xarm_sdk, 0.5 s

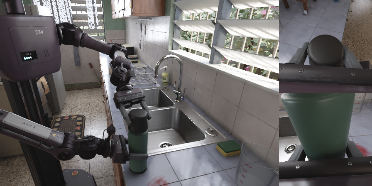R 669 39 96, 68 68 -26, 71 -71 0, 73. L 665 24 245, 73 -44 -53, -52 -85 0, 71. Camera 929 -416 569, -47 79 -40, 86 51 0
right.set_servo_cartesian([669.5, 38.6, 95.9, 180.0, -74.7, 45.1])
right.set_gripper_position(567)
left.set_servo_cartesian([664.8, 23.9, 244.7, 179.7, -58.3, -31.2])
left.set_gripper_position(552)

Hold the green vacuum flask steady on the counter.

right.set_servo_cartesian([669.1, 38.9, 96.5, 179.9, -75.0, 45.3])
right.set_gripper_position(490)
left.set_servo_cartesian([663.1, 22.9, 243.7, 180.0, -58.0, -52.0])
left.set_gripper_position(479)
